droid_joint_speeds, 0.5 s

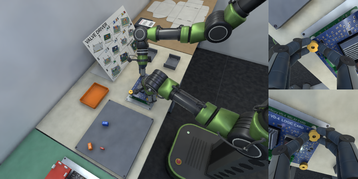R joints -11 24 57 37 -94 70, 563 -59 48, 2 0 -100, 48 -88 1, 13, tips 0 -16 145, 12 15 146, -12 14 146. L joints -16 -7 97 19 -55 149, 455 85 48, -2 0 -100, 76 -65 -2, 13, tips 0 17 145, 12 -13 146, -12 -14 146. Torso joints 816. Base. Camera 283 507 766, 30 -50 -81, -88 -46 -5

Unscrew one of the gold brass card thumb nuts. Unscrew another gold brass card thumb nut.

[-0.01, 0.02, -0.03, -0.03, -0.03, -0.07, 1.00, 0.000, -0.002, 0.001, 0.000, -0.003, -0.001, 0.000, -0.002, 0.000, -0.02, -0.01, 0.01, -0.09, 0.02, 0.14, 1.00, 0.000, 0.000, 0.000, 0.000, 0.000, 0.000, 0.000, 0.000, 0.000, 0.000, 0.000, 0.000, 0.000]
